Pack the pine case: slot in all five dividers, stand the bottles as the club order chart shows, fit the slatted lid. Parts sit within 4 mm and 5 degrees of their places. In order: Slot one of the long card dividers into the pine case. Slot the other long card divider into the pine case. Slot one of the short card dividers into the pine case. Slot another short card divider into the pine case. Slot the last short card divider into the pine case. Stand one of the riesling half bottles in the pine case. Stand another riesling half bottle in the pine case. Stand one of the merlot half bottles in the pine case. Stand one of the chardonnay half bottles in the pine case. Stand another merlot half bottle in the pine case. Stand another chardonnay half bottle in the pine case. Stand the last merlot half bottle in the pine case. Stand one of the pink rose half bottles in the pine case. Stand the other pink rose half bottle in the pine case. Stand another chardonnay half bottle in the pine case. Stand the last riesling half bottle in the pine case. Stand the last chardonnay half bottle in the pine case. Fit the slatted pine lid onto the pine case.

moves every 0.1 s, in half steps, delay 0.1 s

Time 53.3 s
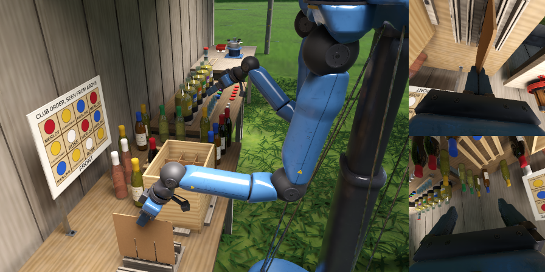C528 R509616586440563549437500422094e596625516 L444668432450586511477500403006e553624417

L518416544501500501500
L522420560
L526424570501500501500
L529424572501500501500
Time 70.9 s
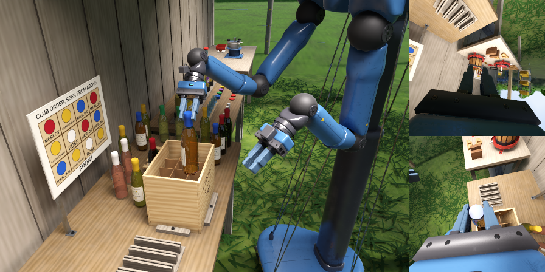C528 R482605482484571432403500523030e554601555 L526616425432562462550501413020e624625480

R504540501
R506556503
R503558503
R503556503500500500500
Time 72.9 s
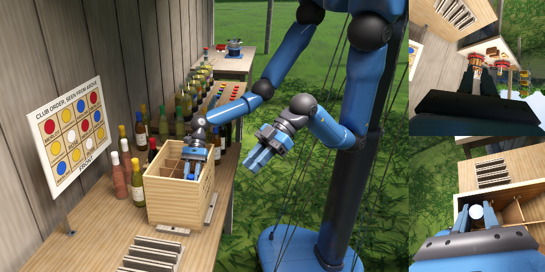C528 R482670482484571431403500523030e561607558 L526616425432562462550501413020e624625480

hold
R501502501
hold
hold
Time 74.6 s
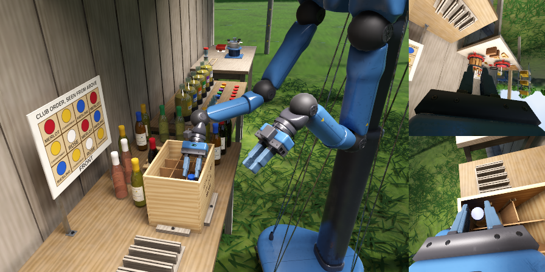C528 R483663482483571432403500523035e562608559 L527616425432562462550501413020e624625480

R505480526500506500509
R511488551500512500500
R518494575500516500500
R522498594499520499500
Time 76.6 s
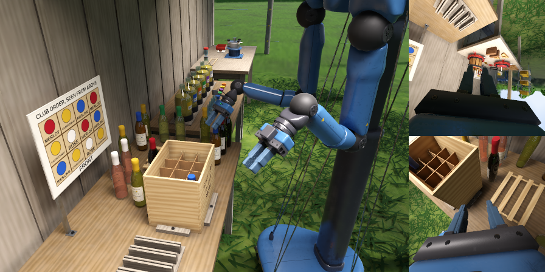C528 R504659582440571463448501585044e616625581 L527616425432562462550501413020e624625480

R515504575500518500500
R511504557501514501500
R507502538503508500500
R504500521501504499500
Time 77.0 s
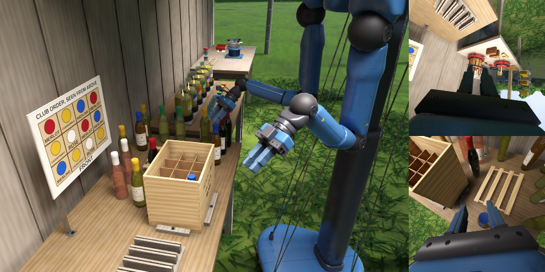C528 R508660598436571470459501591044e617624579 L527616425432562462550501413020e624625480

R501500510
R500500503500502500500
hold
hold
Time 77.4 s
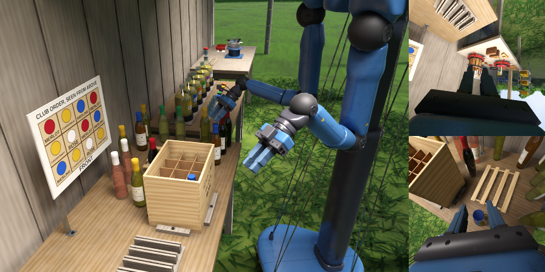C528 R508660602435571473462500592044e616624579 L527616425432562462550501413020e624625480

hold
R500518500
R500536497
R500542497
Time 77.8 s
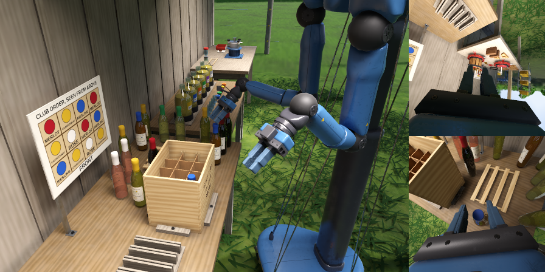C528 R508663602435571473462500592044e617624579 L527616425432562462550501413020e624624480

R500540500
R500532500
R500522500
R500512500
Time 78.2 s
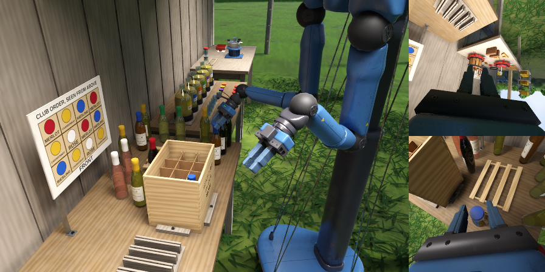C528 R508671602435571473462500592044e617624579 L527616425432562462550501413020e624625480

R500504500
hold
R500500500500498500473
hold
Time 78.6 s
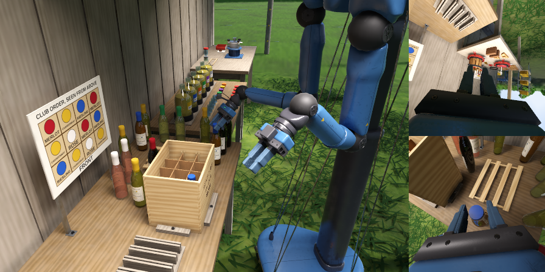C528 R508672602435571473462500592044e617624579 L527616425432562462550501413020e624625480

hold
hold
hold
hold
hold
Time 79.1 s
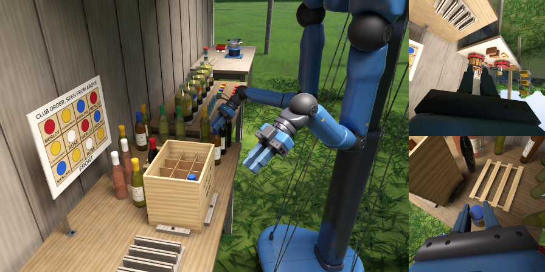C528 R508672602435571473461500592029e616625579 L527616425432562462550501413020e624625480

hold
R501476499500496500500
R500450494500490500500
R492420486501484501500
R488400473500478503500
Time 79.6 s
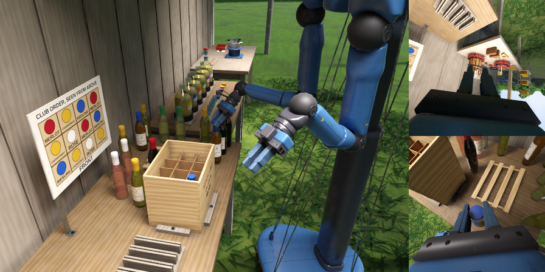C528 R508666601438572469456501590029e616625580 L526616425432562462550500413020e624625480

R483394463500474503500
R479396456501472504500
R475400452500472506500
R474402450499472504500
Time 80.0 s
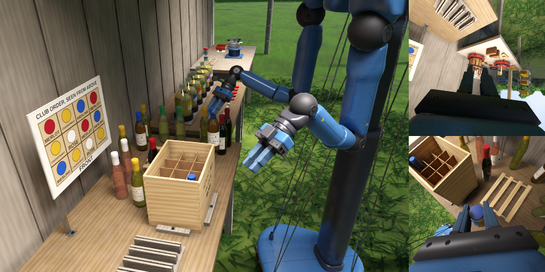C528 R505644592445572458440500580029e608625584 L526616425432562462550501413020e624625480

R474402447500472503500
R475402446500472503500
R475404443499472504500
R474408442499472504500
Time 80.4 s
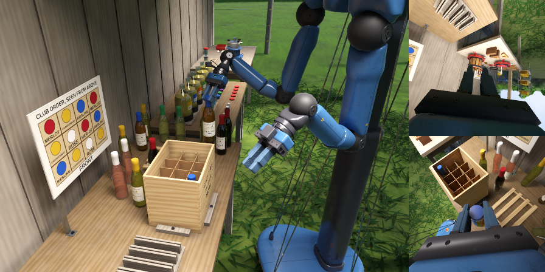C528 R499624581456572447424501565029e593623589 L526616425432562461550500413020e624625480

R471416436500470503500
R465428428500470503500
R460442419500472503500
R458458415500474503500
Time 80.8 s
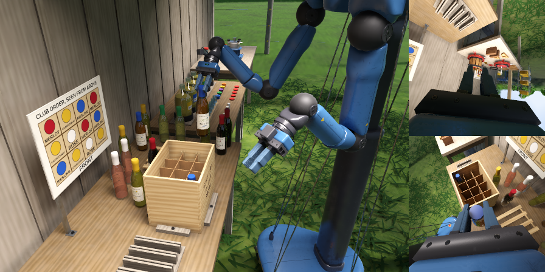C528 R492608565468571438411501546029e574618591 L526616425432562461550500413020e624625480

R458472412500476503500
R458486415499478501500
R464494426500482500500
R471498442500488500500
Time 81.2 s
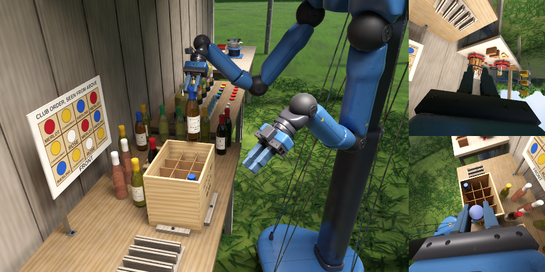C528 R482604546480571433404500529029e560611585 L526616425432562462550500413020e624625480

R478500457500492500500
R486500472500494500500
R493496487
R499496496
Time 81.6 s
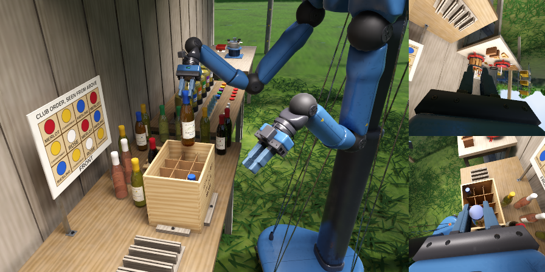C528 R478605537484571432403500523029e554607581 L526616425432562462550501413020e624625480

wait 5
R503494500
hold
hold
R503516503
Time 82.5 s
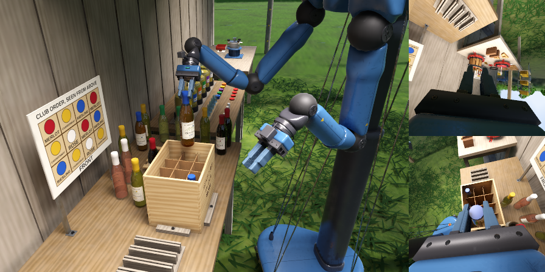C528 R478605536484571432403500523029e554607580 L526616425432562462550501413020e624625480

R503540503
R503554503500498500500
R503556503
R503554503
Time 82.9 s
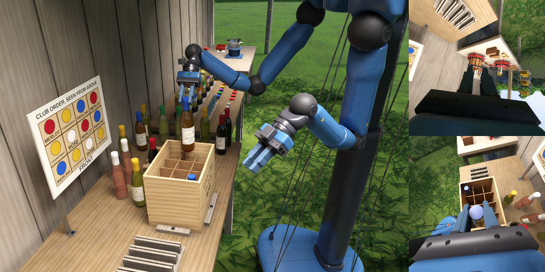C528 R478613536484571432403500522029e557609581 L526616425432562462550501413020e624625480

R503546500
R503542500
R503546500
R503562503
